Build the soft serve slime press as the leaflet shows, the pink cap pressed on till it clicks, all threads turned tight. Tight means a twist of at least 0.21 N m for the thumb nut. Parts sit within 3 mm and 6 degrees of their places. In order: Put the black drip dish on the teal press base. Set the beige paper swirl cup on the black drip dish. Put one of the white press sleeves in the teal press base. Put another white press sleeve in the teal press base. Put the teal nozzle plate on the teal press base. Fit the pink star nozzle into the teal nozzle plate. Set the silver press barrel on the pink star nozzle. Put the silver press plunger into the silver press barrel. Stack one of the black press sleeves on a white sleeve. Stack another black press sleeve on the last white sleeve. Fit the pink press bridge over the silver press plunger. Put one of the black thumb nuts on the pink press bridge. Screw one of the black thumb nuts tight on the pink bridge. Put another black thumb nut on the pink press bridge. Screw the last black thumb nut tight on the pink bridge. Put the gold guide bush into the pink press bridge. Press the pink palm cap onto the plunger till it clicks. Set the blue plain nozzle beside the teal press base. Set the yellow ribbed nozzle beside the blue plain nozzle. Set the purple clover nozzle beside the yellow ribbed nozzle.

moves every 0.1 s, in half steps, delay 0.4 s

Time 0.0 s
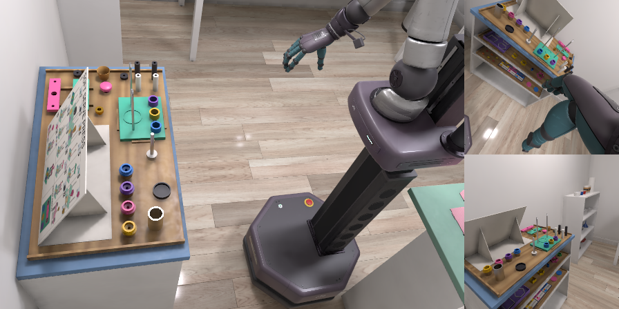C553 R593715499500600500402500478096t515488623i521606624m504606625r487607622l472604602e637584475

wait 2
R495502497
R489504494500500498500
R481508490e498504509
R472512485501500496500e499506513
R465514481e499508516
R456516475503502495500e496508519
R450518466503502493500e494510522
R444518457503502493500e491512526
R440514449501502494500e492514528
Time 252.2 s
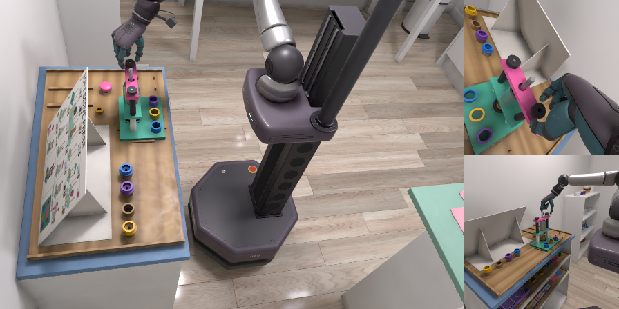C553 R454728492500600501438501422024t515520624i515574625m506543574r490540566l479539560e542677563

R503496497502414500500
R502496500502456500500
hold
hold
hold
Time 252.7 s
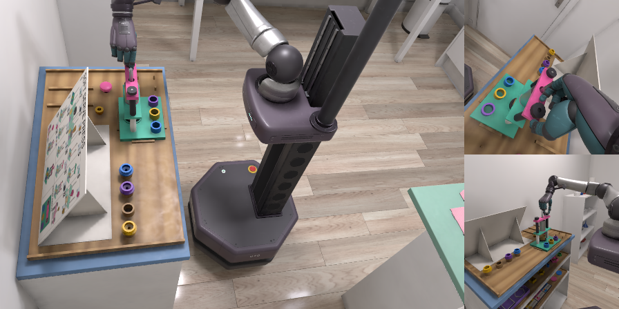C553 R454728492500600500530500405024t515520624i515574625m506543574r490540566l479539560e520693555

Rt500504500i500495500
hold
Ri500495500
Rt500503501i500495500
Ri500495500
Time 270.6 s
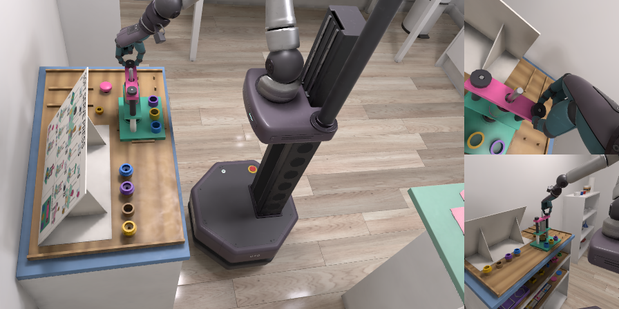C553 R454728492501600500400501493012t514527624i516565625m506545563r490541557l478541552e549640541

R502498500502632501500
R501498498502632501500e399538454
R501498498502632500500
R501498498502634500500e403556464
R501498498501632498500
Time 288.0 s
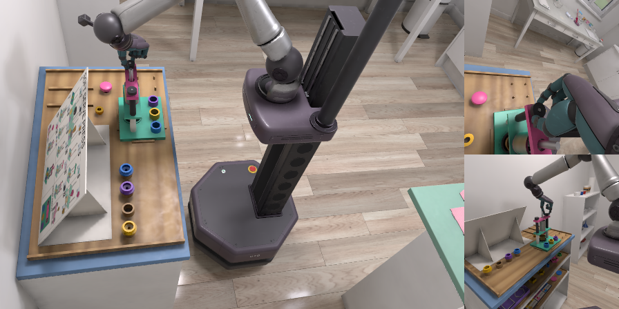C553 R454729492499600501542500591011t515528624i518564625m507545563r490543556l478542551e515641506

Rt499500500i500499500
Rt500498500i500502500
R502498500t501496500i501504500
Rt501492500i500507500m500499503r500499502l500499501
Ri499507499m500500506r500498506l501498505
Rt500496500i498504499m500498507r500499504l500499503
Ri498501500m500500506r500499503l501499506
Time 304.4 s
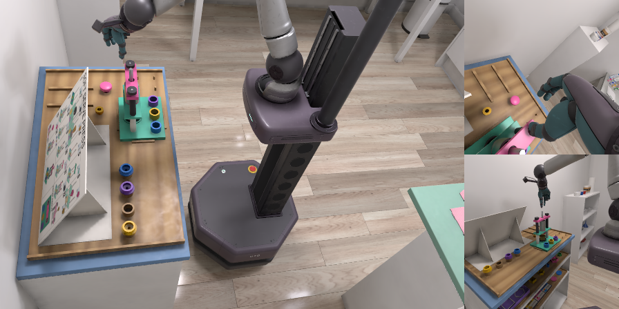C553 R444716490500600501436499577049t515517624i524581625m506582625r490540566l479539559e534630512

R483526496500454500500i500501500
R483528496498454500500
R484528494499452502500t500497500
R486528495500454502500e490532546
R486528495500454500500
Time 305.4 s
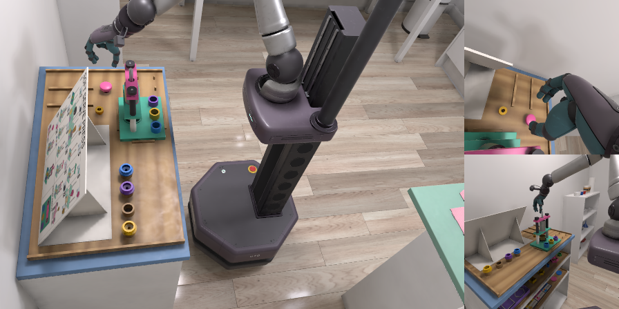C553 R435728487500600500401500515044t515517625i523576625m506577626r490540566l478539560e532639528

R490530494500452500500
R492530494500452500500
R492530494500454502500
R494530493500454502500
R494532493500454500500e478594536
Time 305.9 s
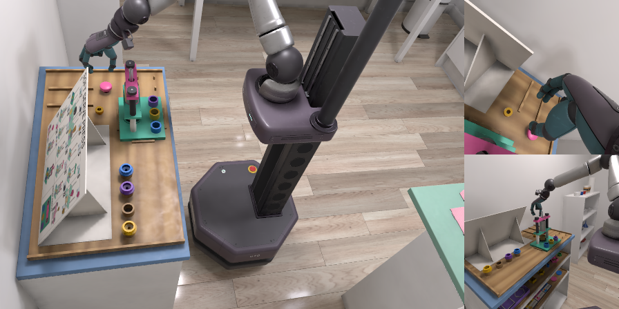C553 R432734486500600500402500479044t515517625i523576625m506577626r490540566l478539560e528652540

R494532493500452500500
R497532495500452500500
R496530493500452500500
R498530492500454500500
R498532492500454500500
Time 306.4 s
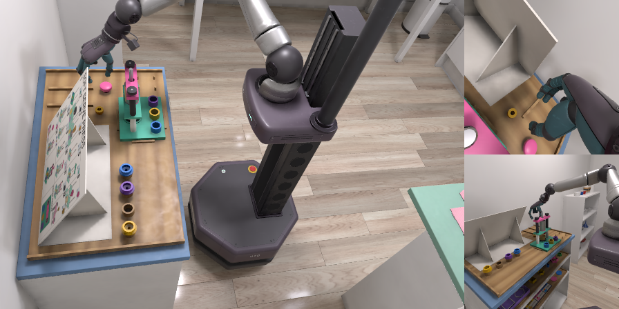C553 R429741485500600500416500446044t515517625i523576625m506577626r490540566l478539560e523670550

R499532494500454500500e471572492
R499532494500452500500
R500532492500452500500
R500532492500454500500
R502532491500454500500
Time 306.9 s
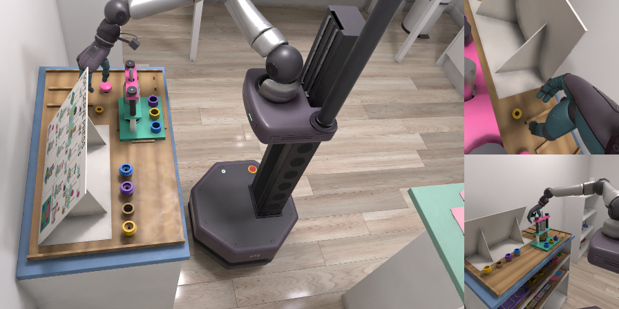C553 R428749483500600500441500419044t515517625i523576625m506577626r490540566l478539560e518688552

R502532493500454500500
R503532495500452500500
R505530495500452500500
R505532495500454500500e470532462
R505532495500456502500e470530462
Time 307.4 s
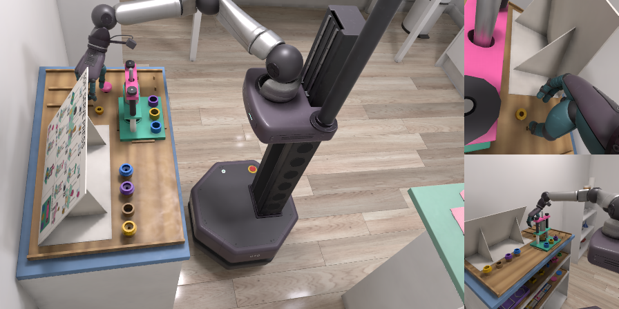C553 R428756482500600500473500404044t515517625i523576625m506577626r490540566l478539560e511700548

R503534495500464500500e470528462
R501534498502474500500
R502524500502486500500
hold
hold
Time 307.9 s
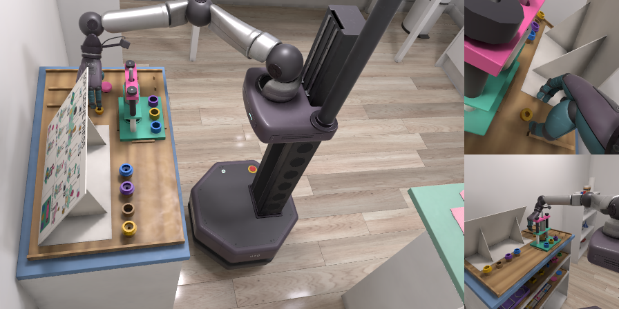C553 R428764481500600499509499400044t515517625i523576625m506577626r490540566l478539560e504707540

hold
R502512500
R502528501
R502536501
R502534500
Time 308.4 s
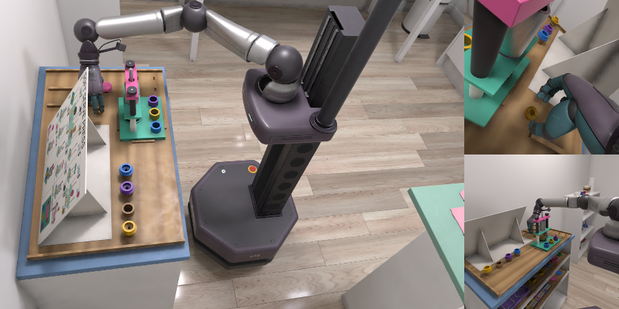C553 R428769481500600500521500402044t515517625i523576625m506577626r490540566l478539560e502710537

R502522500
hold
hold
hold
Rt500506500i500496501m500494500
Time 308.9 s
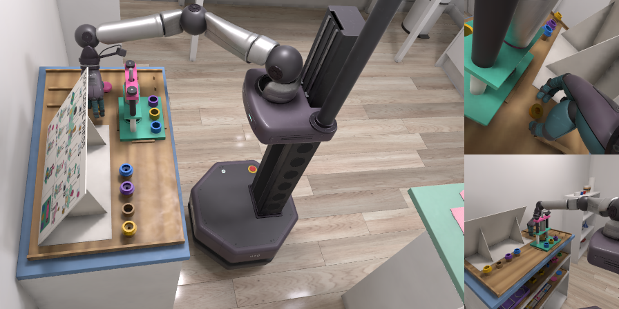C553 R428775481500600500521500402044t515517625i523576625m506577626r490540566l478539560e501712536

hold
Ri500495500m500494500
Rt500505500i500493500m500494500
Rt500505500i500493500m500494500
Ri500494500m500494500
Rt500505500i500493500m500494500
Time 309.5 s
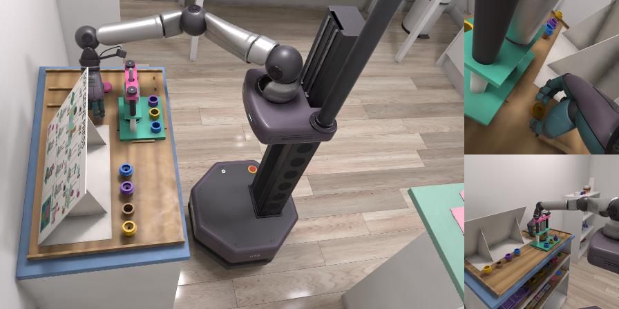C553 R428776481500600500521500402035t515522625i523573626m506571626r490540566l478539560e501713536

Rt500505500i500493500m500497500
Rt500500499i500495499m500500499
Rt500506498i500498498m500497498
Rt501511497i499497498m500495498r500500498l501500497
Rr500500497
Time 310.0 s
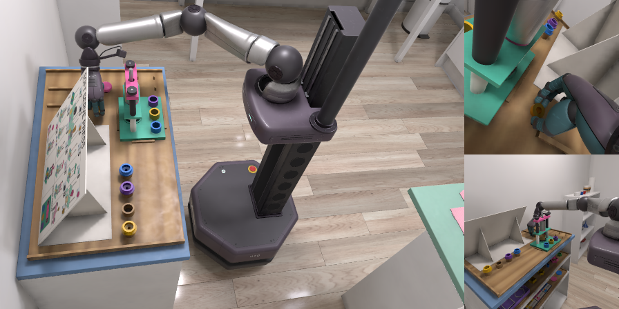C553 R428776481500600500521500402023t515526625i524564626m506564626r490540566l478539560e501713536

R504496499t501510498
R504484499t501509498i499496499r500500497l501500497
R502466500498502500500m499495498r500500497
R501438504498510500500i499495499e512476516
R500418510500522500500m500494498r500500497l500500498e519466526
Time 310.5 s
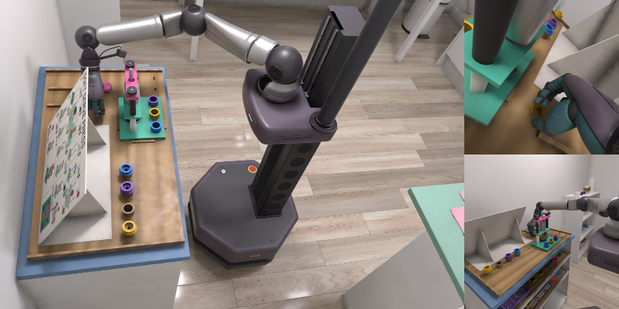C553 R428776481500600500521500402021t515527624i524563625m507564626r490540563l479539557e501713536

R504404516500532500500t501510498l500500498
R507400519500538500500r500501497l500500498
R514396515500542500500t500512497i499494498l500501498
R521398511500544500500e548436546
R530400505500544500500m499494498r500501499e554436545
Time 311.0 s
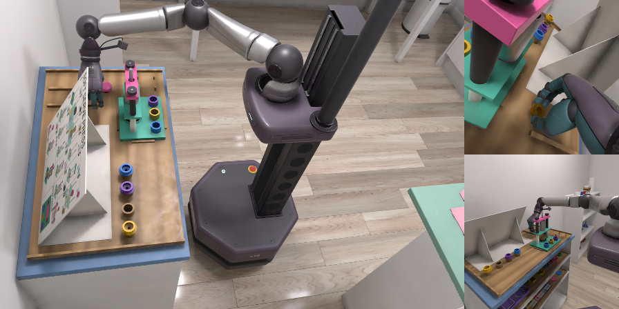C553 R428765482500600500513500401021t515527624i523563626m506563625r490540560l479539554e503709539

R537402501500544500500l500501499e557434542
R543402498500544500500e560428537
R548404493498544500500t501512497r499501499l500501499
R553410487498544500500
R558412484500544500500
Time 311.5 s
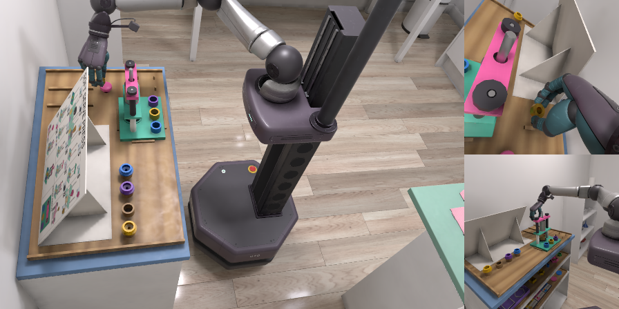C553 R432742485500600500480500402021t515527624i523563625m506563626r490541557l479540552e513695549

R563416479500544500500e572406508
R566420476500544500500e574406499
R570428473500542500500
R567442472500540500500
R552474477500530498500
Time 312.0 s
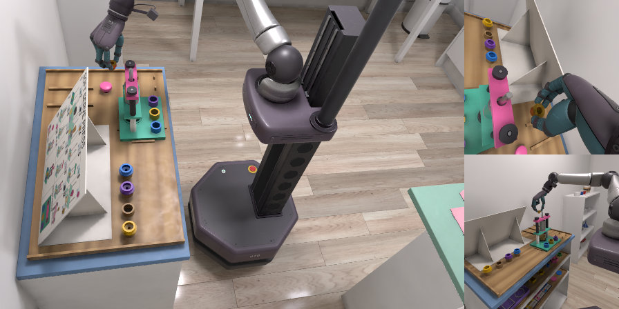C553 R443721483500600500448500414020t515527624i523563625m506563626r490542556l478542551e527677556

R532506486500518498500
R513516495
hold
hold
hold
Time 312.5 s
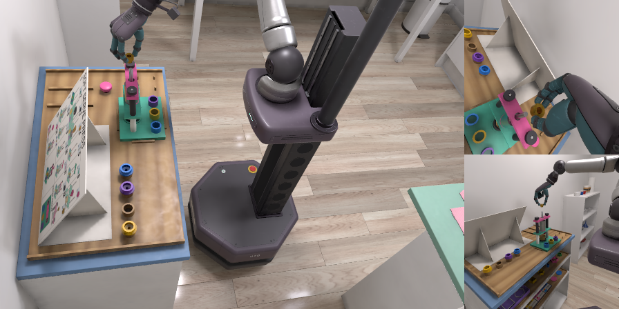C553 R456709478500600500426500433020t515527624i523563625m506563626r490542556l478542551e543656553

R502500500
R502504500500500502500
R502508500503500505500
R502510500503500505500
R502512500503500505500
R502512500
R502512500503500503500
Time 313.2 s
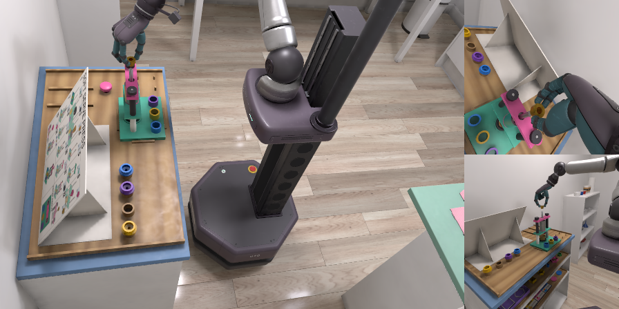C553 R457712477500600500425500434020t515527624i523563625m506563626r490542556l478542551e545655553

R502512500
R502510500
R502510500
R502508500
R502508500
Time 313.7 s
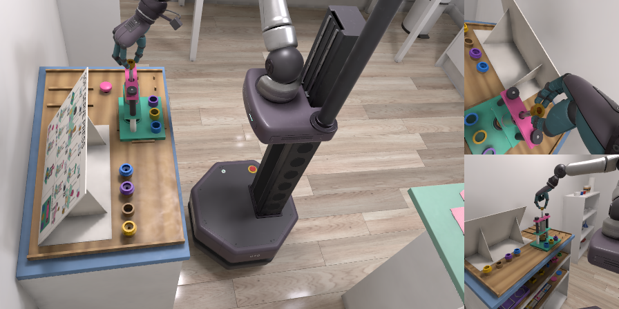C553 R457715478497600502425499434020t515527624i523563625m506563626r490542556l478542551e545654552

R502506500
R504506499
hold
Rt500512497r500501500
hold
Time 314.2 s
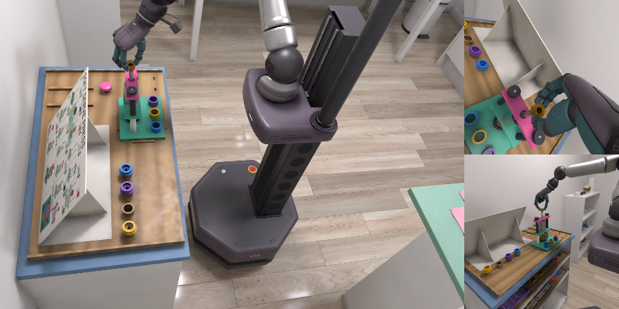C553 R456717478496600503425499434020t515527624i523563625m506563626r490542556l478542551e545654552

hold
R502514500e495508505
R501528498e491512504
R501544498
R501548498
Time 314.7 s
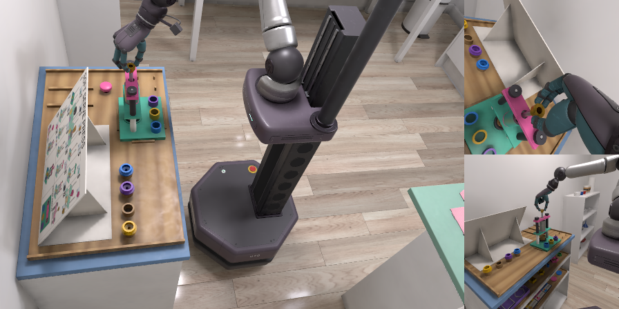C553 R457718478496600503425499434020t515527624i523563625m506563626r490543556l478542551e545654552

R502538500
R504522499
R502510500
R502506501
hold
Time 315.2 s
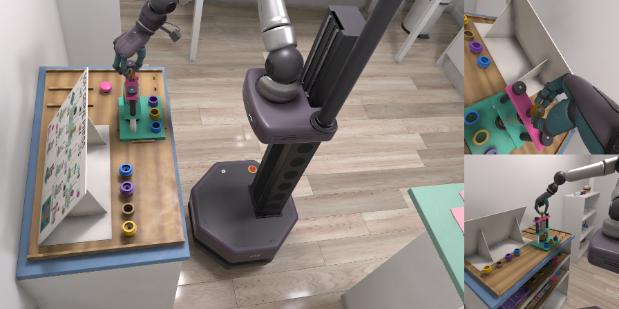C553 R456725477496600503425499434020t514527624i523563625m506563626r490543556l478542551e543656553

hold
R502504500
hold
hold
hold
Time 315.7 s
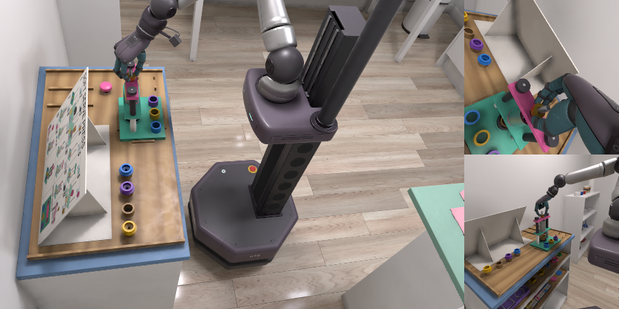C553 R457728477496600503425499434020t514527624i523562625m506563625r490543556l478542551e542656553

R502498501
R502492501500504500500
R502492500500516500500
R502494500500530500500
R501496498500540500500e515426443
R501498498500544500500
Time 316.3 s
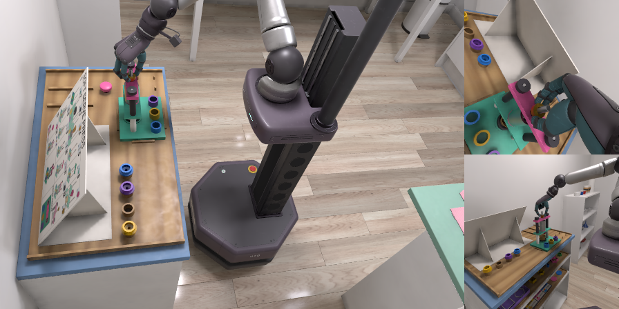C553 R457728477496600503425499434020t514527624i523562625m506563625r490543556l478542551e542656553

R502498500500546500500
R502498500500546500500
R502496500500544502500e509434416
R502496500500544502500
R502498500500544500500
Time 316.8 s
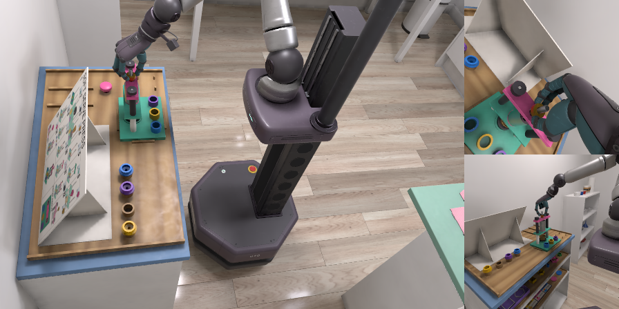C553 R456727477497600503412499452020t514527624i523562625m506563626r490543556l478542551e545644544

R500498500500544500500
R500496500500530500500
R500496500500516502500
R502498501
hold
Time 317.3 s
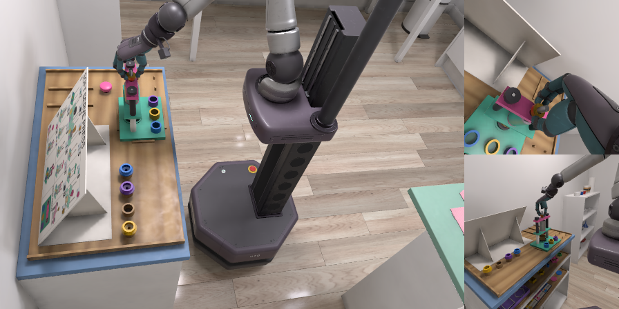C553 R457727477499600504401499485020t514527624i523562625m506563626r490543556l478542551e547630525

hold
R502500501497500495500
R503502503494500491500
R503502503494500491500
R502504501
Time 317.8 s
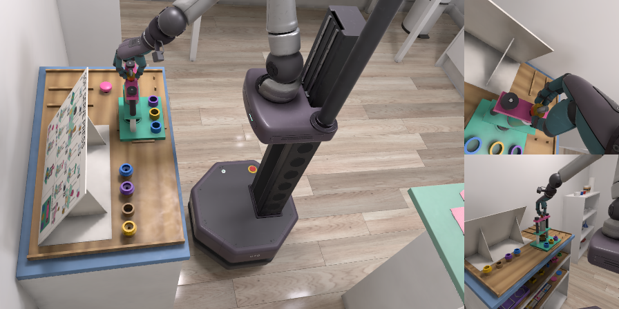C553 R456727477499600505400499499020t514527624i523562625m506563626r490543556l478542551e547627519

R504504501
R502504500
hold
R502502501
hold
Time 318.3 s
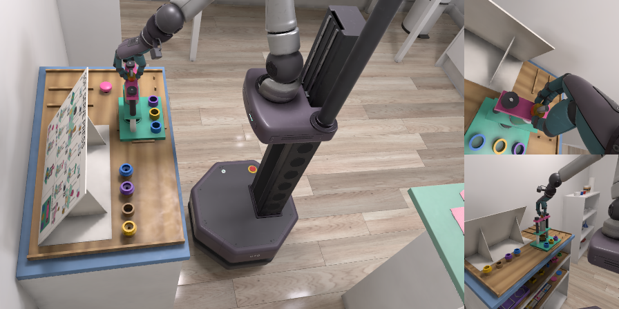C553 R457728477503600502400503498020t514527624i523562625m506563626r490543556l478542551e546629522

hold
R502496501
R502492501500496500500
R502492500500484500500
R504494499500470500500e500528551
R504496499500460500500
R502498501500456500500
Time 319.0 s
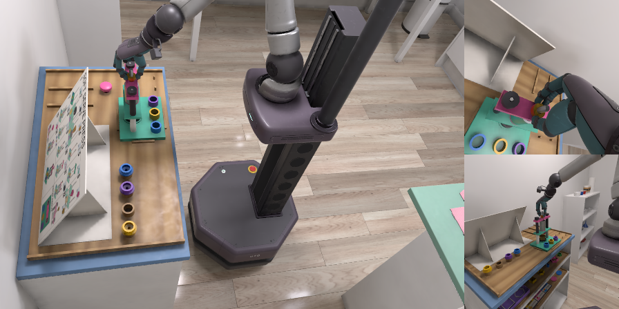C553 R457728477503600502400503498020t514527624i523562625m506563626r490543556l478542551e545629522

R502498501500454500500
R502498500500454500500
R502498500498454500500
R502498500498456500500i499495499m501493497
R502498501500456500500
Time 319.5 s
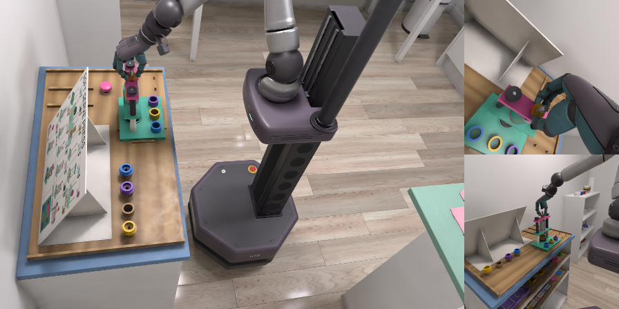C553 R457727477503600503404504473020t514527624i523562625m506563626r490543556l478542551e545635532

R502498500500458500500e480576554
R502498500500470500500
hold
hold
hold
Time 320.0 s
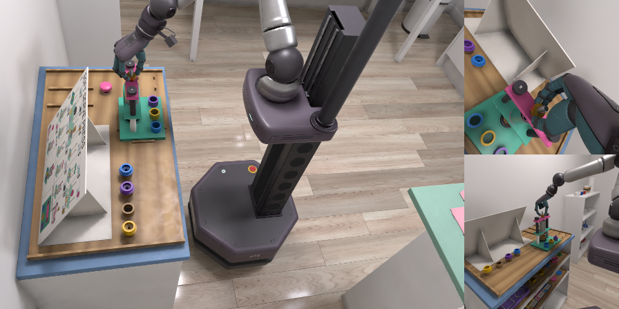C553 R457727477502600503418503442021t514527624i523563626m507563626r490543556l478542551e543650548

hold
R502502500
R502504500499500502500t502513497m499494497
R502506500
R504506499
R502504500
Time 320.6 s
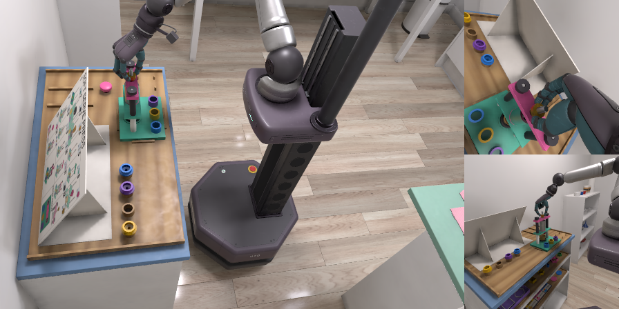C553 R457727477502600503425503435021t514527624i523563626m507563626r490543556l478542551e541657552

R502502500
hold
hold
hold
hold
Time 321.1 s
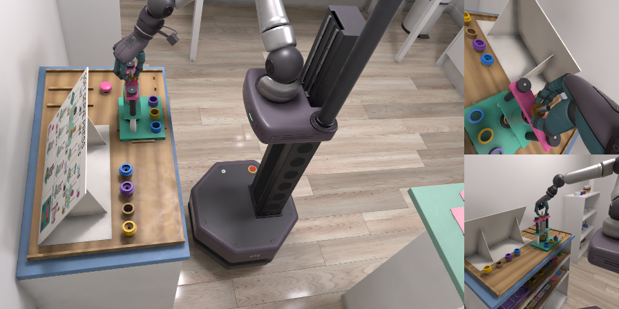C553 R457728477501600503425502434020t515528624i523563626m506563625r490543556l478542551e541657553

R502500500
R502502500
R504504499
R504506499
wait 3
Rt500506499i500497499m500497499
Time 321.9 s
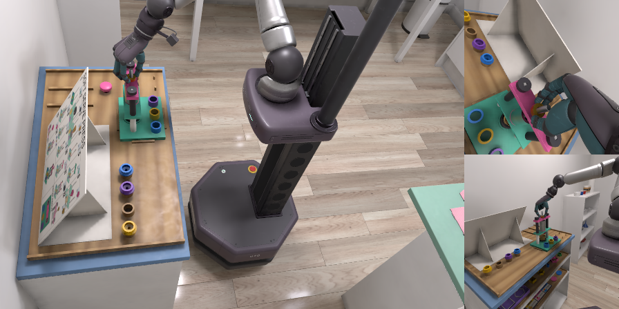C553 R457729477501600503425502434020t515528624i523563626m506563625r490543556l478542551e541657553

Rt500499500i500499500m500499500
Rt500498500i500502500m500502500
Rt500496500i500505500m500504500
Rt500491500i500514500m500512500r500499502l500499501
Rt500482499i500525499m500519500r500498504l501498505
Rt500487500i500525499r500499503l500499504
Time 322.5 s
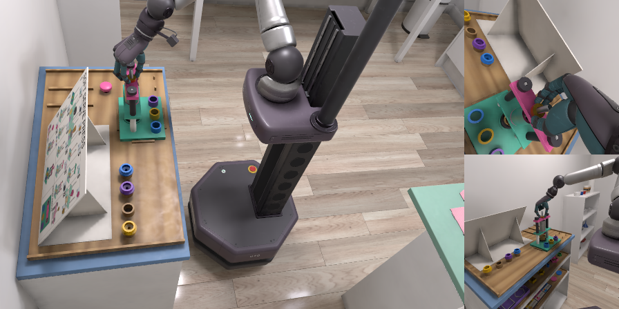C553 R457730477501600502424502434022t515526625i524563626m506563625r490543556l478542551e541657553

Ri500520498m500509500r500499506l501498504
Rt500499500i500502500l501499505
Ri500494501r500499505
Ri500492501r500500502
Rr500500502
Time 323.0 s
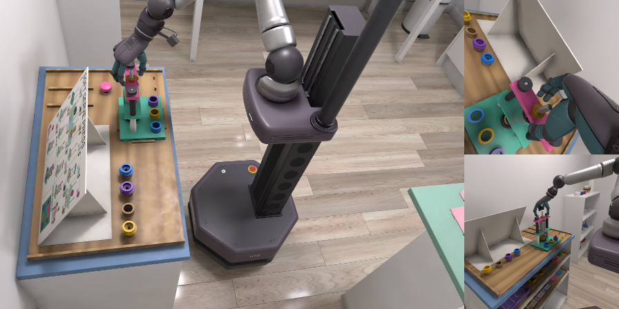C553 R457730477501600503424502434057t515511624i523585625m506581625r490541559l478540554e541657553

R502486500
R500462502
R486450518
R461452544
R441474570498500500500e485546522
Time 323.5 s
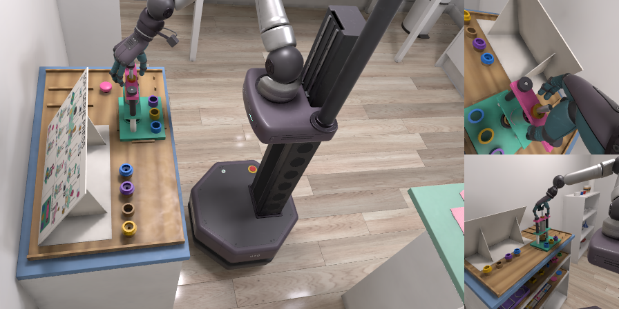C553 R457730477501600503425502434059t515510624i523584625m506584626r490541565l479539559e540657553

R427502583
R424534586
R427556583498500500500
R436574575e467574518
R446590564e469578516
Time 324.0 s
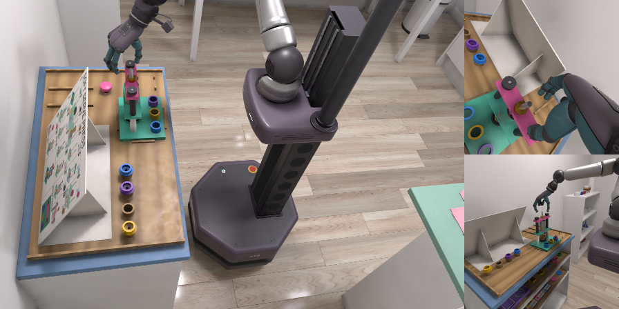C553 R451722484501600502424502435059t515510624i523584625m506584626r490541566l479539559e541659554

R455602552e470578513
R465612541500500502500
R474614529499500502500
R484614518
R492600510
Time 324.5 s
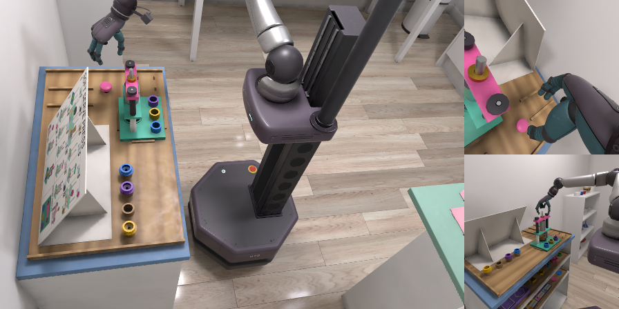C553 R435735502501600500425501434059t515510624i523584625m506584626r490541566l479539559e533675559

R499580504e490548502
R500552500
hold
R501506498
hold
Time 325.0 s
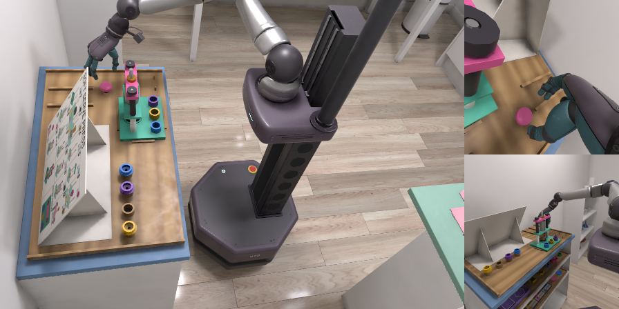C553 R429760508501600500424500434059t515510624i523584625m506584626r490541566l479539559e528690560

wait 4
R503496497
hold
hold
R502498500
hold
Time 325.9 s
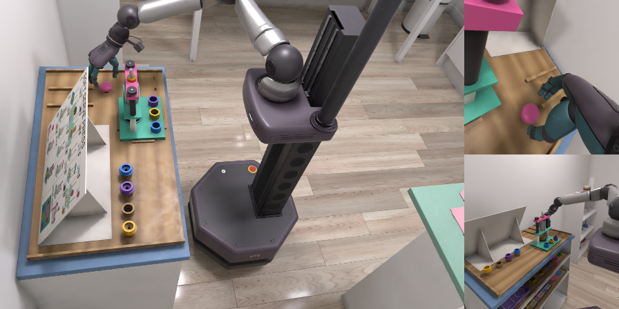C553 R429767508500600500424500434059t515510624i523584625m506584626r490541566l479539559e528695560

R502502500
R502516500
R500532498
R500540498
R500540498
R502526500
hold
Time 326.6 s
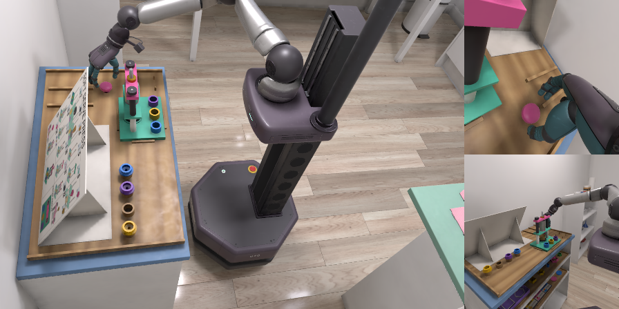C553 R429768508500600500424500434059t515510624i523584625m506584626r490541566l479539559e528695560

hold
hold
Rt500505500i500495500m500495500
hold
R504498499i500495500m500495500
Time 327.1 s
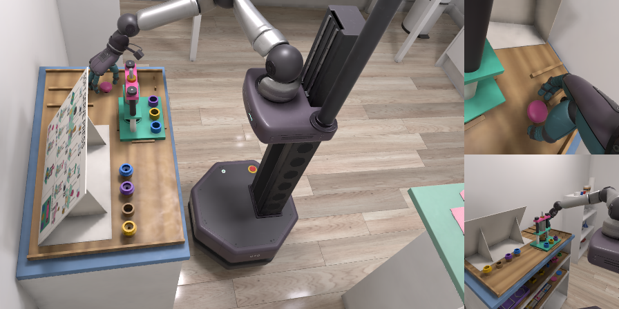C553 R429774508500600500424500434059t515510624i523584625m506584626r490541566l479539559e526698560

Rt500504500i500495500m500495500
Rt500504500i500495500m500495500
Rt500504500i500495500m500495500
Rt500504500i500496500m500495500
Rt500504500i500496500m500495500
Rt500504500i500496500m500494500
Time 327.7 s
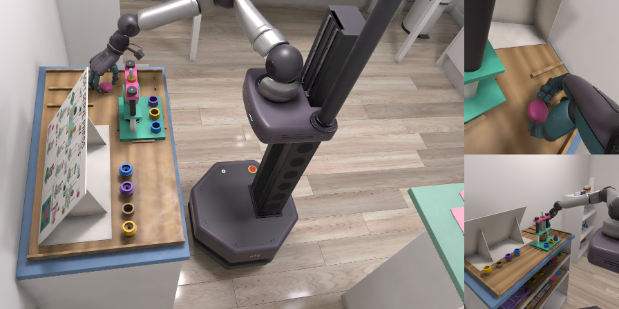C553 R429774508500600500424500434046t515516624i523577625m506577626r490541566l479539559e527698560

Rt500499500i500496500m500500499
Rt500502500i500501500m500498499
Rt501513498i500497499m500494498r500500499l500500499
Rt502525494i499492498m500489497r500500497l500500498
Rt502530491i499486497m500486495l501500497
